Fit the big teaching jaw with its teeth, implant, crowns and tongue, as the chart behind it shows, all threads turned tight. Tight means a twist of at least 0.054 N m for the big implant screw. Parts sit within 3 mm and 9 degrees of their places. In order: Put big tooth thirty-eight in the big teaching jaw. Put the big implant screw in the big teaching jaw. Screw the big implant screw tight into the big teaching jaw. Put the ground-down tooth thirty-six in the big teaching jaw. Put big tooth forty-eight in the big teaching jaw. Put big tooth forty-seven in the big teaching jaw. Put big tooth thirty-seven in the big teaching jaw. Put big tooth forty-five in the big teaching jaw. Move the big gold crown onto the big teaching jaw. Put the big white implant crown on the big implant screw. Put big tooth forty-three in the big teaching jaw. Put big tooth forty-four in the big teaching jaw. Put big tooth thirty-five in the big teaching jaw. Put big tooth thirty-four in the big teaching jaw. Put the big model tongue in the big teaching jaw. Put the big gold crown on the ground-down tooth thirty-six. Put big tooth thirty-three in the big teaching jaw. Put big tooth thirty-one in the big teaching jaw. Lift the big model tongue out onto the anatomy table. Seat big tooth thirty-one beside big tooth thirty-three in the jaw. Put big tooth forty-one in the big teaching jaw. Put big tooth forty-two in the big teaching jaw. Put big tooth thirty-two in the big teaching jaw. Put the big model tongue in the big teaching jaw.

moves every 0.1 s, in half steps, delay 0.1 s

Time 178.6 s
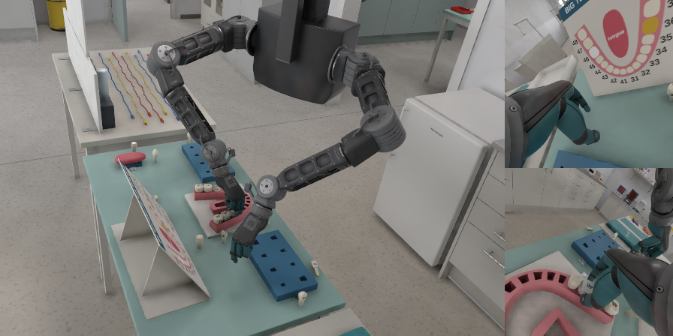C533 R507754566501600499567499425014t515526624i515566625m507545563r490542556e438648629 L512746506499600501558500582027t515482624i515424625m506457574r490460566e602644526

hold
Rt500509498i501492498r500501500 L510496506500504500500t500501500i500499500
Rt500503499i500497499r500501500 L523490515500508500500e534500501
Rt500499500i500501500r500499500 L541480524500516500500e567500504
Rt500497500i500503500r500499500 L555474533500522500500e588500510
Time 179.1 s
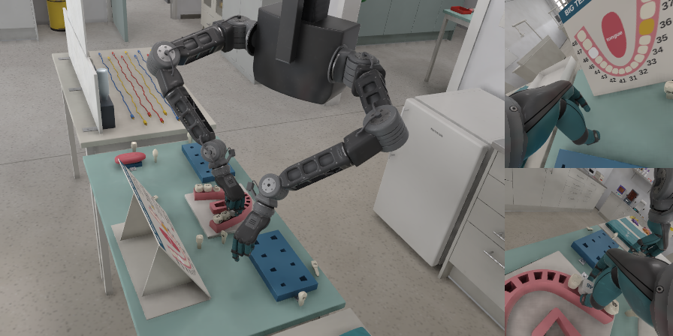C533 R507754566501600499567499425015t514526624i515567625m507545563r490543556e438649629 L515745508499600501560500580028t515483624i515423625m506457574r490460566e605643527

Rt500495500i500505500 L573464542500528500500e610492518
Rt501494500i500505500m500499505r500499504 L585456553500534500500e628490532
R500490500t501496500m500499506r500499505 L594450558500538500500e635486546
R500478500m500500506r500499505 L594452558502538499500e627484557
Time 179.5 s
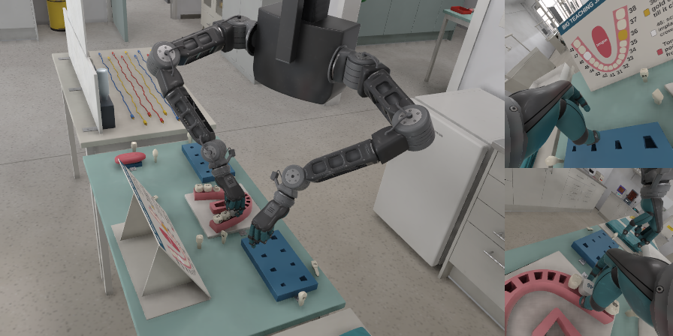C533 R507754566501600499567499425022t514521624i515572625m507544564r490542557e438649629 L529737516499600500575501566028t515483624i515423625m506457574r490460566e627643531

R496462497501504502500m500500506r500499506 L579460550502534499500e605486557
R494452492501510502500t500497500i500503500m500500505r500499505 L562468538502528499500e580490552
R481450476500526500500m500500504 L543478528500518500500e556492539
R468454463500542500500 L530486519500512500500
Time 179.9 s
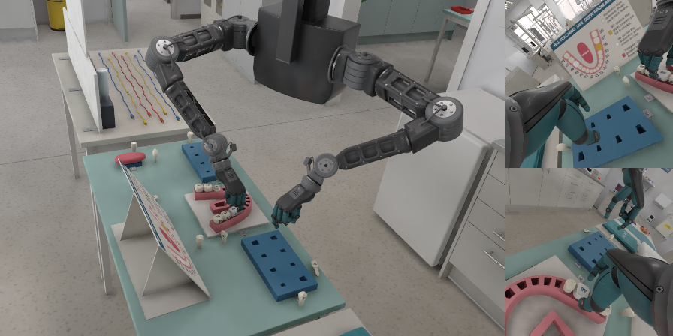C533 R507747565500600500564500423025t515519624i515574625m507544572r490540564e436644630 L546728527499600500589501546028t515483624i515423625m506457574r490460566e650640543

R455472451500560500500r500500501 L513494509
R451488442500570500500e498552519 L504498503
R452498444500568500500e509548504
R459498449498558501500e514534493
